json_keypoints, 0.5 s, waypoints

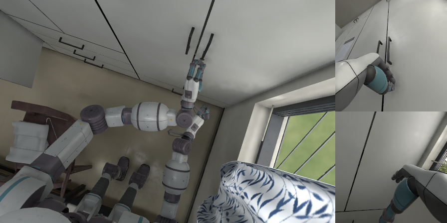R 622 -327 703, 46 -3 -89, 80 -42 42, 119, tips 21 -14 152, 30 130 153, 6 130 154. L 800 -242 1089, 98 -8 -19, -20 -38 -90, 2, tips 16 -44 154, 29 -58 150, 3 -74 155. Camera 473 -197 2051, 8 3 -100, 33 -94 -1
{"right": {"points": [566.9, -323.5, 809.9, 565.9, -297.3, 673.7, 677.3, -355.9, 732.6], "thumb": [21.4, -13.7, 151.9], "index": [30.0, 130.1, 153.3], "middle": [5.8, 130.3, 154.5]}, "left": {"points": [682.4, -232.4, 1111.4, 797.7, -246.4, 1079.3, 802.1, -238.2, 1098.8], "thumb": [16.3, -43.7, 154.0], "index": [29.0, -57.8, 149.8], "middle": [3.4, -73.6, 155.5]}}

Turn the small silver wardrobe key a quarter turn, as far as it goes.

{"right": {"points": [566.5, -323.1, 810.5, 565.5, -297.1, 674.3, 677.0, -355.6, 733.2], "thumb": [21.2, -13.5, 151.9], "index": [30.3, 130.3, 153.4], "middle": [5.7, 130.2, 154.5]}, "left": {"points": [618.4, -231.0, 1111.6, 729.9, -251.6, 1063.3, 741.6, -230.1, 1114.1], "thumb": [20.7, -29.1, 153.1], "index": [30.0, -87.9, 154.2], "middle": [5.5, -88.5, 154.3]}}
